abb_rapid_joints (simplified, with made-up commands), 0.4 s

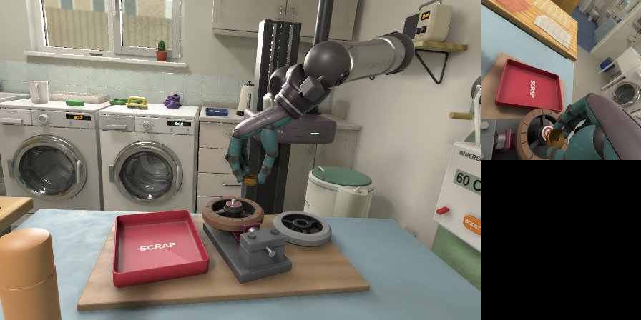R joints -31 73 -80 84 -142 -64 -112, 551 -203 146, 0 0 -100, -30 -95 0, 21, tips 16 26 125, 21 64 126, 4 61 125, -13 56 121, -27 58 109. Torso joints 632. Camera 1079 -318 330, -95 17 -28, 16 99 7
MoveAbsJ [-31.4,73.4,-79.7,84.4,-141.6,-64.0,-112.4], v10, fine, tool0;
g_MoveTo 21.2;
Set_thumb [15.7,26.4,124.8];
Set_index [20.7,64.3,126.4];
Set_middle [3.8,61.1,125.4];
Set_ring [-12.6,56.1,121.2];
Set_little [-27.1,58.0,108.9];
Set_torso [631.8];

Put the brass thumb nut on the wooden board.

MoveAbsJ [-19.5,80.5,-79.9,60.1,-137.6,-99.7,-70.0], v300, fine, tool0;
g_MoveTo 6.3;
Set_thumb [17.4,41.5,121.2];
Set_index [20.5,50.9,122.2];
Set_middle [3.9,59.7,125.0];
Set_ring [-12.6,56.1,121.3];
Set_little [-27.0,58.0,108.9];
